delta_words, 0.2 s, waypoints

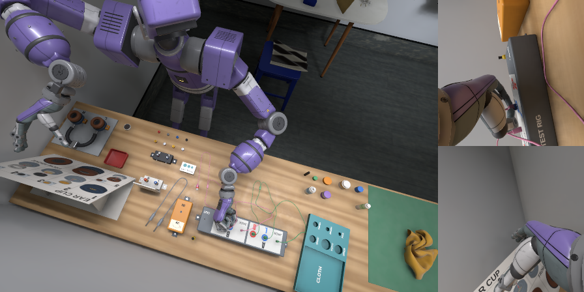R -489 574 228, 7 63 -78, -98 -12 -18, 96, tips 15 -12 123, 21 106 124, 4 106 125, -13 107 122. L 93 900 4, 54 46 -70, 77 6 64, 1, tips 17 -34 106, 19 -56 108, 7 -45 63, -10 -43 56. Base. Camera 961, 4 92 38, 100 -5 0

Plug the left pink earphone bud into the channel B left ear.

R up 1 tipaway 0 L down 15 away 1 tipaway 1 ccw 1 close 1t502486493i503513492m500500500r500500500 B500500500
